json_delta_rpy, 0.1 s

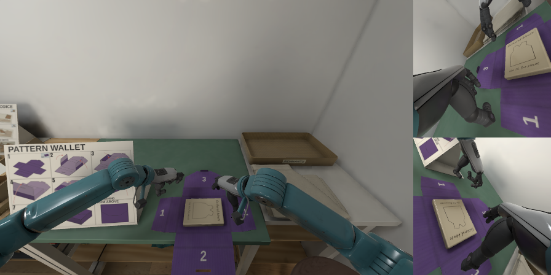R 452 -62 931, 5 4 -100, 84 54 7, 96, tips 15 -15 121, 20 110 122, 4 101 124. L 521 147 908, 18 0 -98, -64 76 -12, 28, tips 16 -17 107, 16 -77 108, 6 -44 74. Base. Camera 158 1 1383, 84 0 -54, 1 -100 0

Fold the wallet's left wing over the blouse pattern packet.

{"right": {"grip": 0.77, "index": {"index_x": -0.9, "index_y": -1.1, "index_z": 0.3}, "middle": {"middle_x": 0.9, "middle_y": -8.8, "middle_z": -16.4}}, "left": {"grip": 0.29}}
